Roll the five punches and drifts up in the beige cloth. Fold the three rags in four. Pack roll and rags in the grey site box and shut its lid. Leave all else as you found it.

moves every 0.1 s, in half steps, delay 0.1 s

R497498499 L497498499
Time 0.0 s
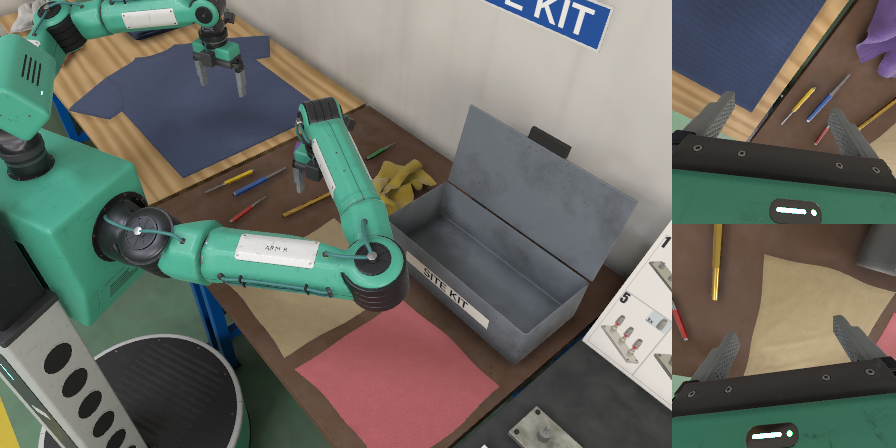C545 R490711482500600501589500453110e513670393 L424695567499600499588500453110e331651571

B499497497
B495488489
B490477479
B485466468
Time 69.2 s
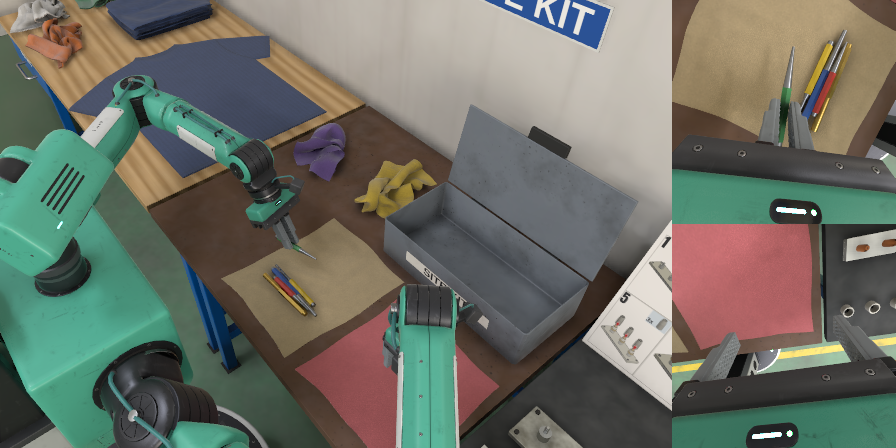C545 R530711366501600500563500422110e516672274 L471730459532591474437500422011e380679532

L494518442497522499500
L499516453497520499500e533508491
L501518465499514498500
L503522475500510500500
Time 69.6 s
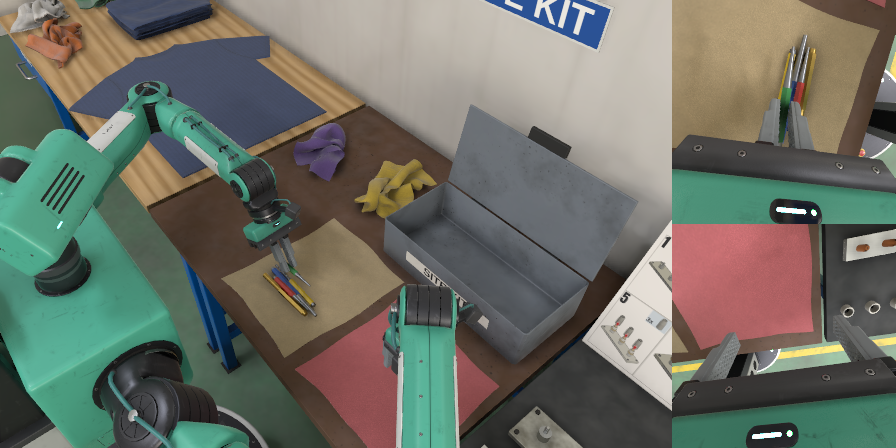C545 R530711366501600500563500422110e516671274 L471734448528591468425500434011e388682530

L505524481500508500500
L506522487500506500500
L503520492500504500500
L499510496
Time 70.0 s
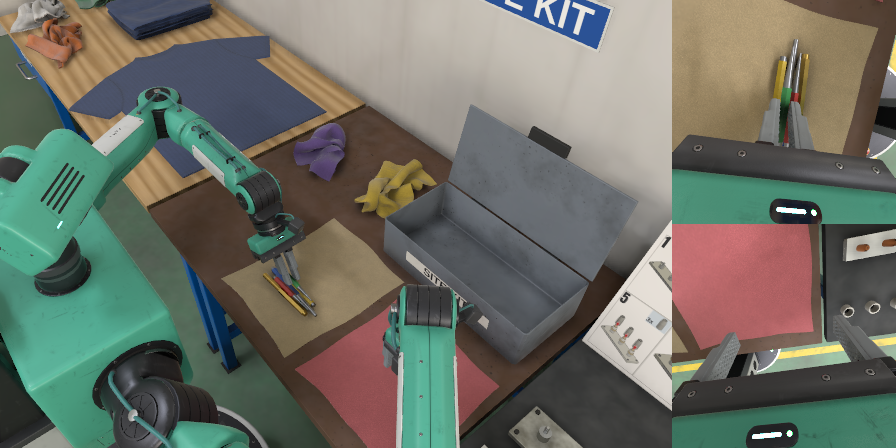C545 R530711366501600500563500422110e516671274 L472740443526591467421500438011e393685528

L497500499
hold
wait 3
L498500501
hold
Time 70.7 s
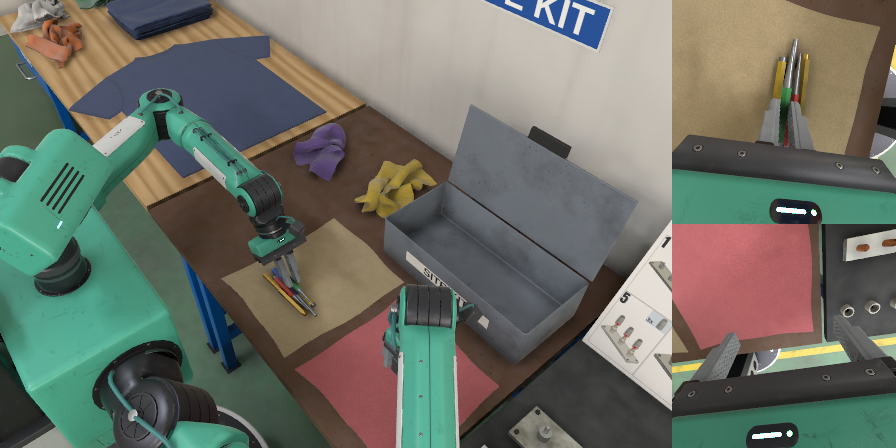C545 R530711366501600500563500422110e516671274 L472741443526591467421500438011e393685528

L498498501
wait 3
L498500501
L498502501
L498504501
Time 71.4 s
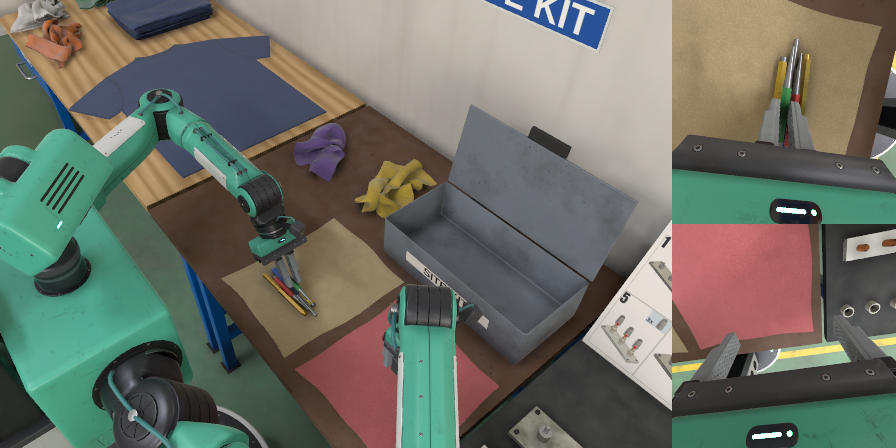C545 R530711366501600500563500422110e516671274 L473741443526591467421500438011e393686528

L497506499
L497506499
L498504501
L498504501
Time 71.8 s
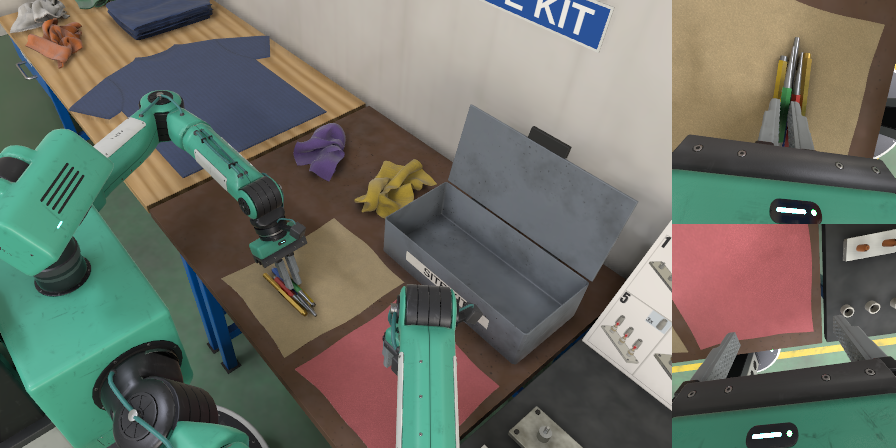C545 R530711366501600500563500422110e516671274 L473743443526591467421500438011e393687528

hold
L496500501
hold
hold
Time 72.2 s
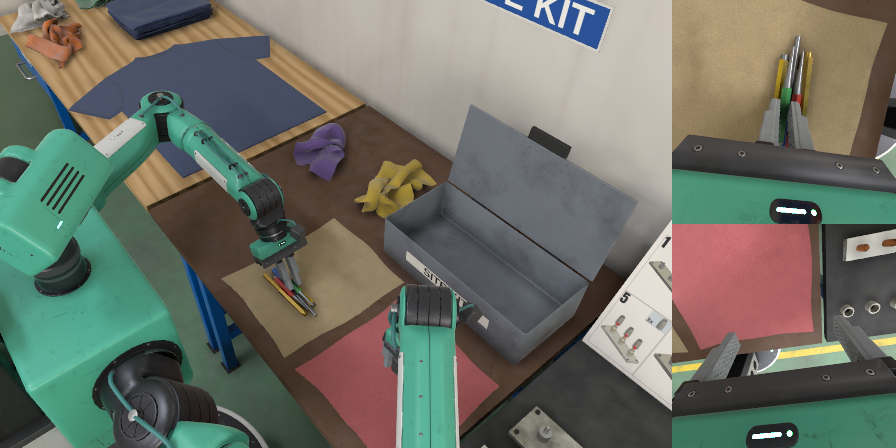C545 R530711366501600500563500422110e516671274 L473743444526591467421500438011e393687528

L497498499
hold
hold
L498498501500500500510
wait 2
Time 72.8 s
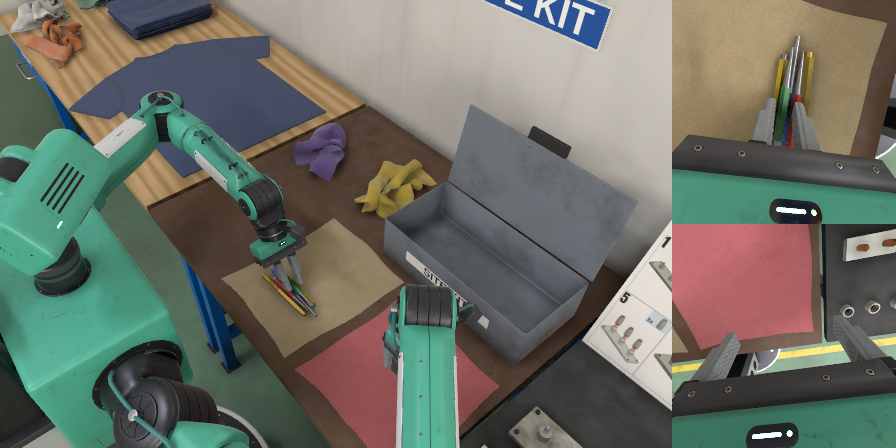C545 R530711366501600500563500422110e516671274 L473743443526591467421500438021e393687528

hold
hold
hold
hold
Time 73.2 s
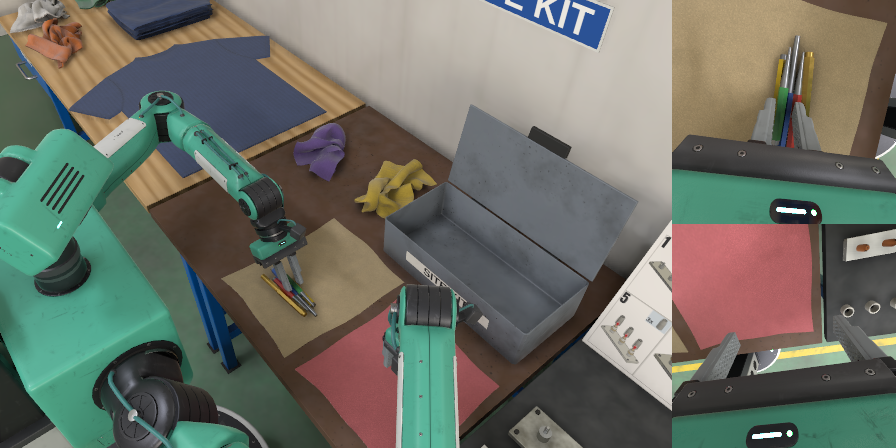C545 R530711366501600500563500422110e516671274 L473743443526591467421500438021e393687528

L497498499499500498497
hold
L498500501500500500500
hold
hold
